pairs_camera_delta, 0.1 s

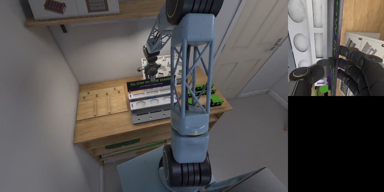R 58 -130 1028, 5 53 85, -21 -82 53, 0, tips 0 -12 175, 30 10 178, 0 10 178, -30 10 177. Base. Camera 1780, 0 -64 -77

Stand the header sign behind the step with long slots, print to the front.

position x=+1 y=+3 z=+4 thumb thumb_x=+0 thumb_y=+32 thumb_z=-20 index index_x=+0 index_y=-18 index_z=-9 middle middle_x=+0 middle_y=-18 middle_z=-9 ring ring_x=+0 ring_y=-19 ring_z=-9 | base forward=+0 left=+0 turn_left=+0.0
